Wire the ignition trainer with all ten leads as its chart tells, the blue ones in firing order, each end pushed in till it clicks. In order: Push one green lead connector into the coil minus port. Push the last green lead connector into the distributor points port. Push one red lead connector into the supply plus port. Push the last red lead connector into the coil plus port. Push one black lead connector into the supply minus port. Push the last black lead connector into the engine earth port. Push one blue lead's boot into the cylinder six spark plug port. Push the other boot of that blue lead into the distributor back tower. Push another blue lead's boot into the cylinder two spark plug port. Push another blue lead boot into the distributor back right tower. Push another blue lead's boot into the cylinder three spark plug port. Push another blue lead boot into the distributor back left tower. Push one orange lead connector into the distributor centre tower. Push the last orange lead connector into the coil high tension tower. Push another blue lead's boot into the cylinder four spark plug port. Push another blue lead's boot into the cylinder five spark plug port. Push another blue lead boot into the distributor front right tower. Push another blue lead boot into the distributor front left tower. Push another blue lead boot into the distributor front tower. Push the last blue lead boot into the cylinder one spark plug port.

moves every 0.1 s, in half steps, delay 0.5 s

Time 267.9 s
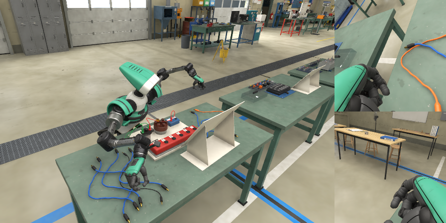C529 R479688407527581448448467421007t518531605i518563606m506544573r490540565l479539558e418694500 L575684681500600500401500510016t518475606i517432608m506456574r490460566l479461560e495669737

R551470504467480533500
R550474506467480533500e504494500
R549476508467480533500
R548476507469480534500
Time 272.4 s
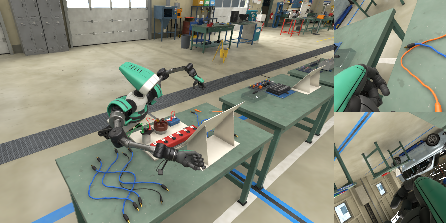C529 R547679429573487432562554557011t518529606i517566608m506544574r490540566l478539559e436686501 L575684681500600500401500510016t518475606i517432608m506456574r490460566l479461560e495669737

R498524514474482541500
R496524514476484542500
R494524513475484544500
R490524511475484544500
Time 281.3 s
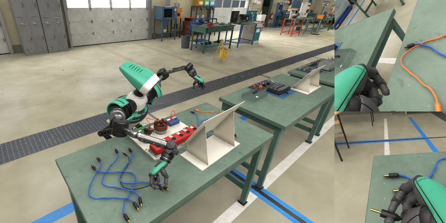C529 R497705427525576440408500461001t517535606i519556608m507545563r490541557l478541551e432670503 L575684681500600500401500510016t518475606i517432608m506456574r490460566l479461560e495669737

R468420536480464482500
R466422535481464480500
R467422533483464479500
R467422533485464480500
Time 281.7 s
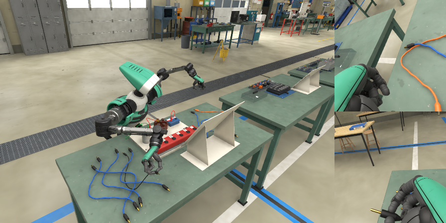C529 R491686434547563438420500440000t517535606i519556608m507545563r490543556l478542551e409672502 L575684681500600500401500510016t518475606i517432608m506456574r490460566l479461560e495669737

R467422533486464478500e448540522
R468422531487464476500e451532524 Le496494500
R468422531490464475500e458528522
R470428530491464476500t501510495i502490494e465522519
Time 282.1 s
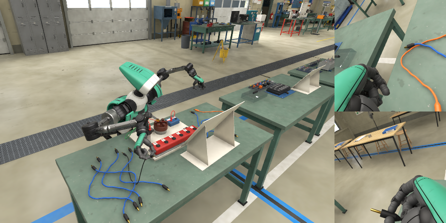C529 R485668441570547446439501421000t517535606i519555608m507545563r490543556l478542551e392682505 L575684681500600500401500510016t518475606i517432608m506456574r490460566l479461560e495669737

R469418532490464473500t501511494i502489493 Le502506501
R469420532494464475500e476510513
R468420531496464476500e485504508
R469418532497464474500t502511494
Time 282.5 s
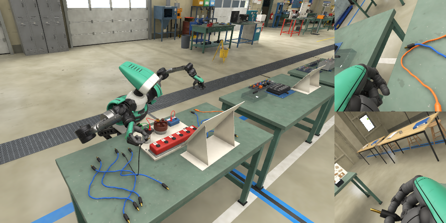C529 R478651449588530464462501408000t517535606i519555608m507545563r490543556l478542551e382690510 L575684681499600500401499510016t518475606i517432608m506456574r490460566l479461560e494669737

R469420532499464475500
R471418533500464476500
R471416533501466474500
R470414535503468475500
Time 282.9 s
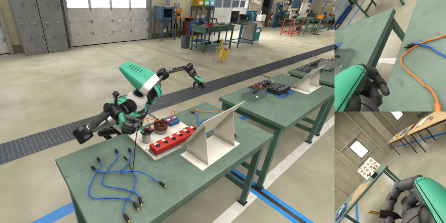C529 R472632456599510487487501401000t517535606i524555608m507545563r490543556l478542551e377692513 L575683681500600500401500510016t518475606i517432608m506456574r490460566l479461560e495669737

R470414535504468478500
R471412533506468478500t504512494
R475412530505470480500
R479418526505478485500
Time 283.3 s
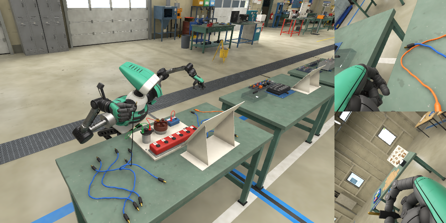C529 R466614464599491513513501401000t517535607i525555608m507545563r490543556l478542551e379690512 L575684681500600500401500510016t518475606i517432608m506456574r490460566l479461560e495669737

R486430520504486491500
R492448512503494495500
R496464505
R497482501t504512493
